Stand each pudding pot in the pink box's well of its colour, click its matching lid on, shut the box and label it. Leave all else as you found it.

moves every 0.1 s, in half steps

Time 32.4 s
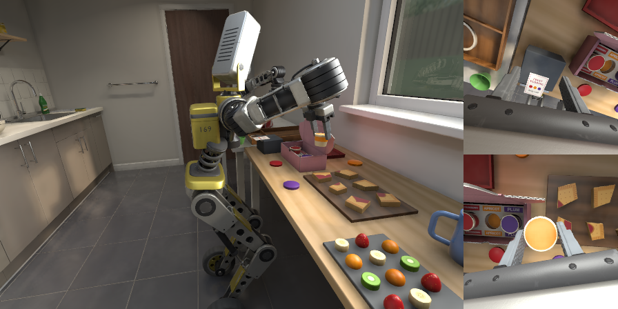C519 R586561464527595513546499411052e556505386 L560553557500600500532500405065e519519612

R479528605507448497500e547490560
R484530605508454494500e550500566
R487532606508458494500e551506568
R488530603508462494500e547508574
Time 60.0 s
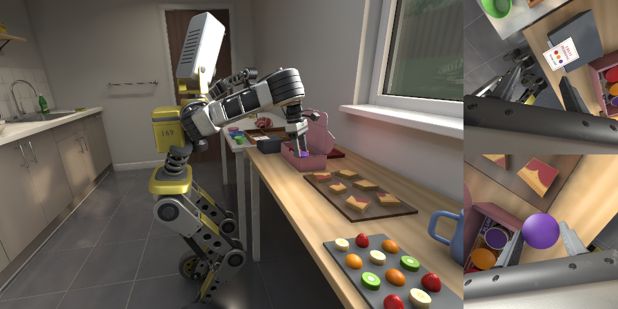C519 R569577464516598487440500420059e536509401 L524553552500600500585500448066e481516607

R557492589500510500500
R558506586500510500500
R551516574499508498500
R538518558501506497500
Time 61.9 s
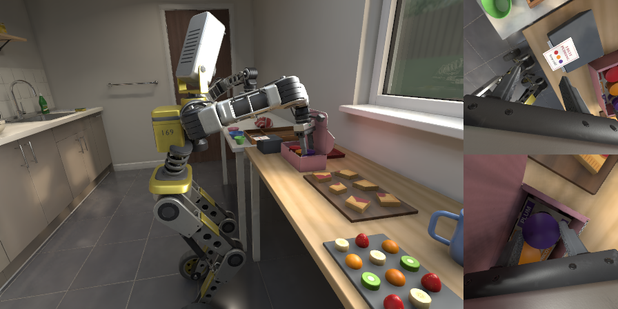C519 R581584484516598486434500425059e544514427 L524554552500600500585500448066e481515607

R495526498
R497520499
R500518500500500500507
hold
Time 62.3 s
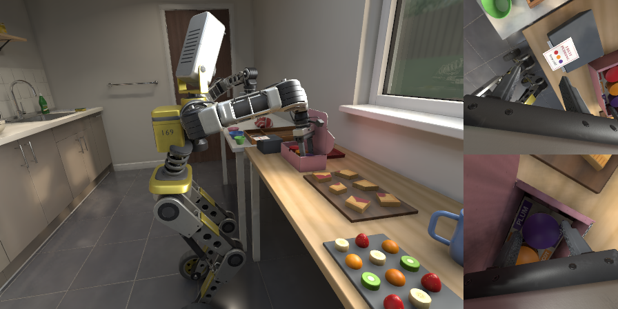C519 R581589484516598486434500425066e544517427 L524554552500600500585500448066e481515607

R500502500
hold
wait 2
R505484496
R509470492500500500460
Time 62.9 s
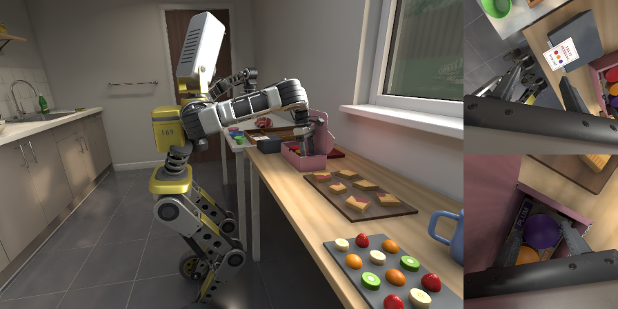C519 R582586483516598486434500425066e544516427 L524554552500600500585500448066e481515607

R507478495500500500460
R501494497500500500460
R500500500
hold
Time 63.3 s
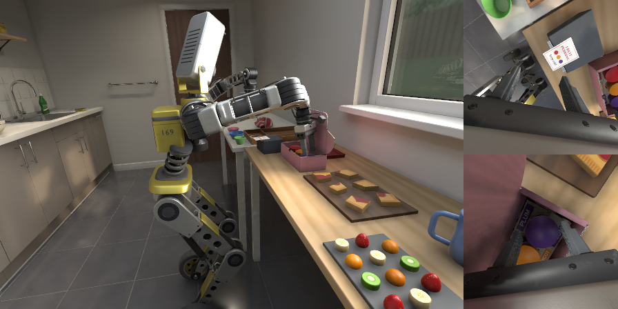C519 R582584483516598486434500425049e544515426 L524553552500600500585500448066e481515607

R500500500500500500460
R500500500500500500483
hold
R500502500
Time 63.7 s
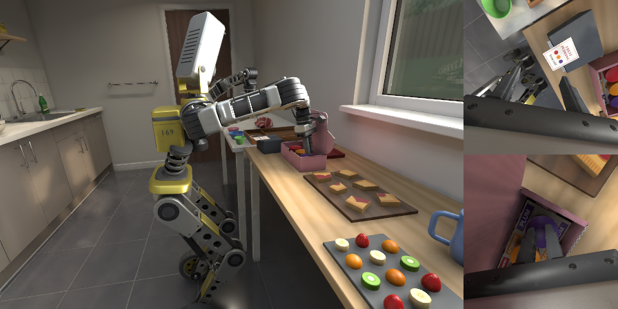C519 R582584483516598486434500425016e544515426 L524554552500600500585500448066e481515607

R500514500
R502526499
R502530499
R501532497
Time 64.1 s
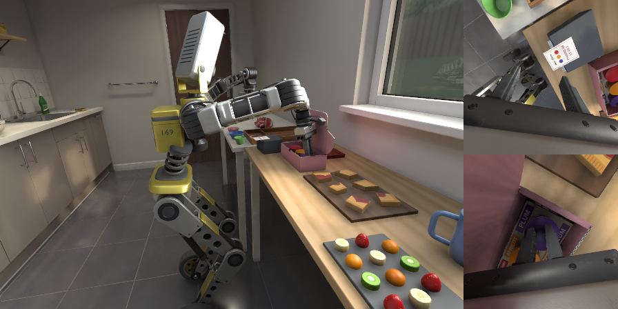C519 R582587483516598487434501425016e544516426 L524553552500600500585500448066e481515607

R501532497
R501526497
R500506500
R498486501
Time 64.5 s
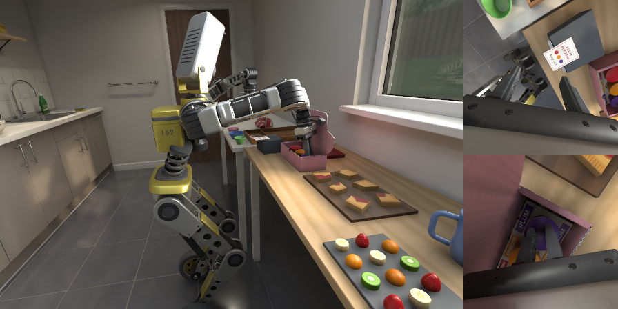C519 R582587483515598486434500425016e544517426 L524554552500600500585500448066e481516607

R498482501
R500486500
hold
hold
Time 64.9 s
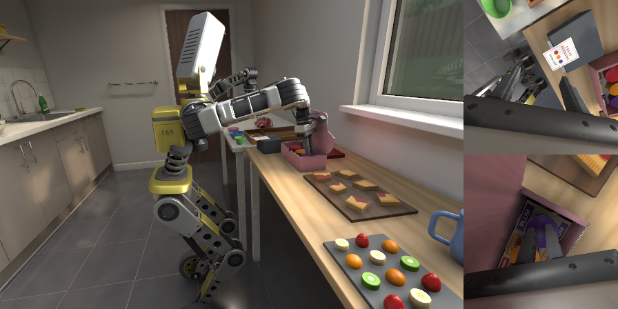C519 R582584483516598486434500425016e544515426 L524553552500600500585500448066e481516607

R495474489506514499500e493482479 L531502496496490500462
R492450475515532500514e487470455 L566502491488478498500
R485448461527552502500e482474427 L589502488487472499500
R480456452535570505500e475484406 L599502488485468500500
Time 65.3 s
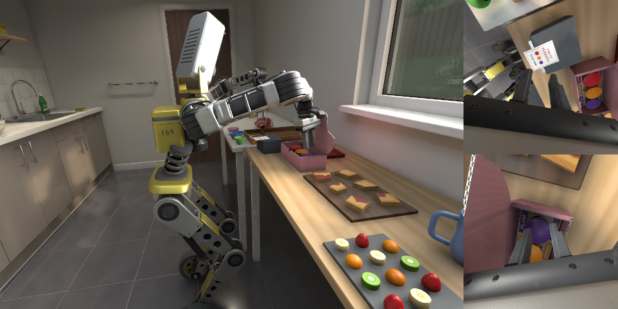C519 R579575476513599497414509449030e541511417 L539554550500600492593497463028e487515604

R476458449538578508500e470490404 L603502486483466501500
R476458454536578513500e463494409 L605502486483466501500
R476458460536578517500 L605504486483466501500
R477460462533580521500 L606504487482466503500
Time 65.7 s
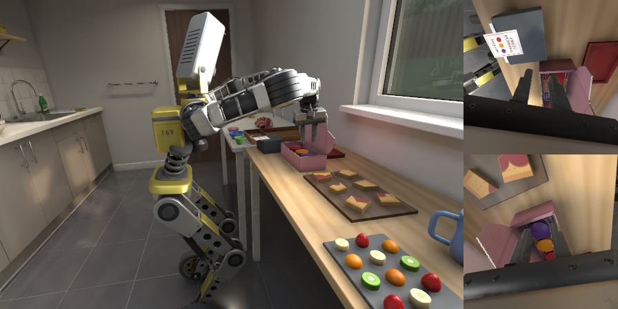C519 R574565466507598520401505510030e534509396 L563554547502598479599495489028e499515596

R480460467531578526500 L606502487482468503500
R482462473530576530500 L603502486482468503500
R485464476529576533500 L589502488485472504500
R490466481529574538500e468504461 L570500490489478505500
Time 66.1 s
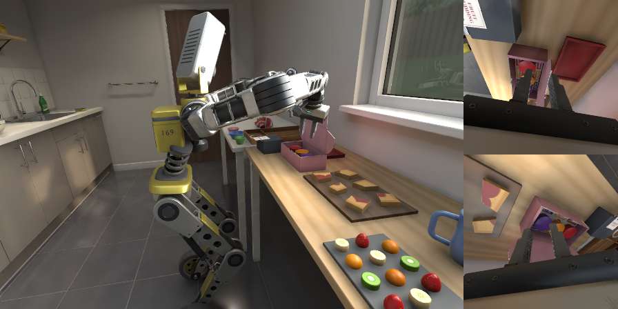C519 R571557460502592539425475562030e526512383 L583555545504595468599500511028e512517584

R494466485527572543500e474502470 L539500494494488501500
R500468489526572545500e479504476 L513500499497496499500
R505470496525570548500
R512474497523566553500
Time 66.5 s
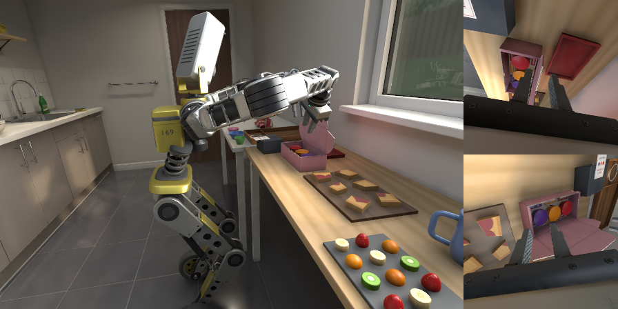C519 R571550458497582558481443580030e521512378 L586555544505594466599500515028e515518580

R518476501522564556500
R522478506521562559500
R531480511520558563500
R537482515521556565500
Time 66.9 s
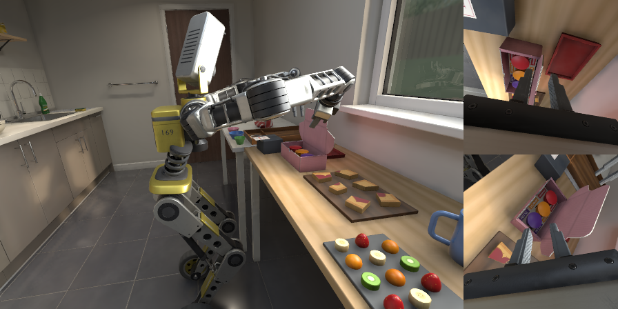C519 R577545460491568573546438564030e522514378 L586555544505594466599500515028e515518580

R543486519518552568500
R551488522517550571500e533500536
R559492527515546572500e539502546
R565492531515542572500e546510557
